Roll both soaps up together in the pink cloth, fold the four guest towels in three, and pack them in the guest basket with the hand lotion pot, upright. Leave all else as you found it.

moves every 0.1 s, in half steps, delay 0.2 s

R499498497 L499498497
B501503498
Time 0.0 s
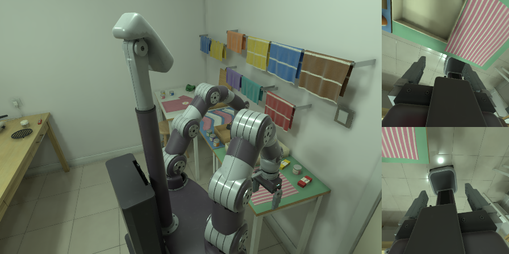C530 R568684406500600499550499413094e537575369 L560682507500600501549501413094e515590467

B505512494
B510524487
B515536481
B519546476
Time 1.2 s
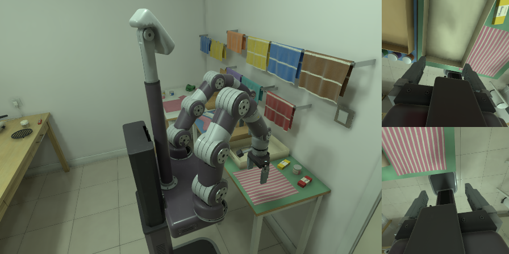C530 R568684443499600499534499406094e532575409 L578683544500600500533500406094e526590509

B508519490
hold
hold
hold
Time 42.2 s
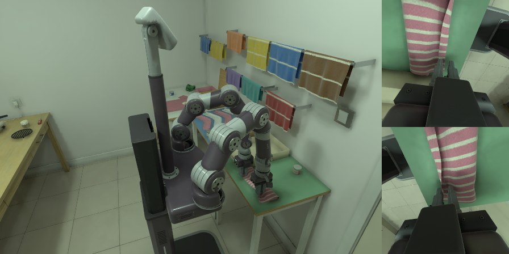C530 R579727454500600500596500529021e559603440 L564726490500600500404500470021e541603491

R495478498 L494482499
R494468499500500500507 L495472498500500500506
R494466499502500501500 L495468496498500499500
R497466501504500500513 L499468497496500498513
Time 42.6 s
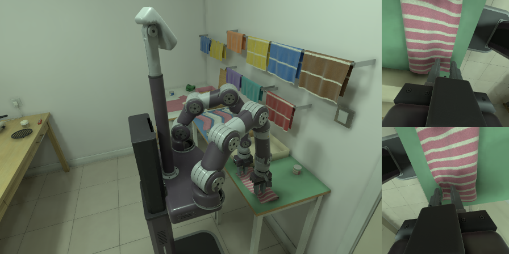C530 R578725454500600500596500529026e558601440 L563724490500600500404500470026e540601491

R507470505508500501500 L509470500493500497500
R514474508513500506509 L522474501486500496510
R519478511513498506500 L531478503485500495500
R521482511512498503505 L533480504486500496504
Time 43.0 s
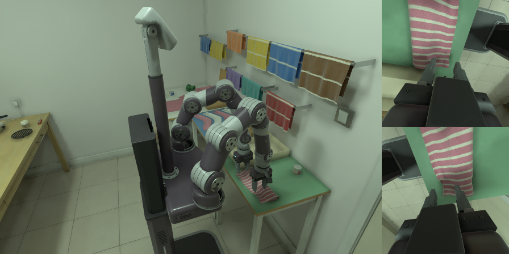C530 R578717454500600504596499529055e555596435 L564717490502600496404500471056e536596494

R518486510510500502500 L526482505490500498500
R513490506508500501500 L518488504495500498500
R507494505 L511494500
hold
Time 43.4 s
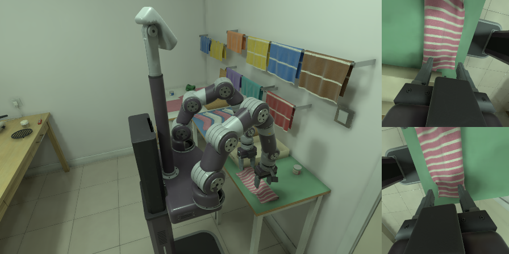C530 R582714456497599512595500530060e556595433 L570714491503599488404500471059e535595497

L498498499
hold
R500500500500502500503 L500498500498500499503
R505502504504502502500e514504504 L509502500496500498500e499502502
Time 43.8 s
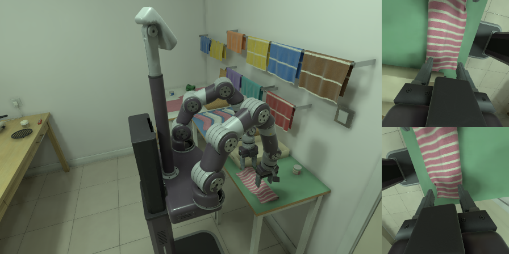C530 R583714457496599514595499530060e556595432 L572713491504599487404500471059e535595497

R512506512507500503503 L521508498493500497503
R520514520512500503500 L529514498486498496500
R523520523517500505504 L537518496483498495504
R520522524519500506500 L534520493481500494500
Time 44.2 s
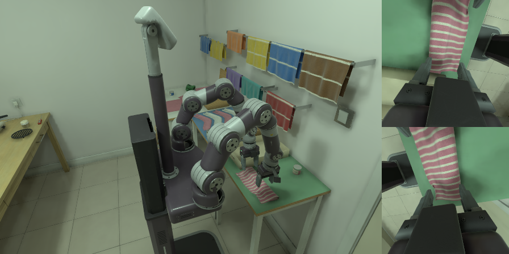C530 R586716459495598518596500529066e560598433 L576715491506598482405500470066e537598499

R513522521517500505500 L524522491481500494500
R508524517514500504500 L516524489487500494500
R503526512508500501500 L510526491491500496500
R500526509506500501500 L506528492495500498500
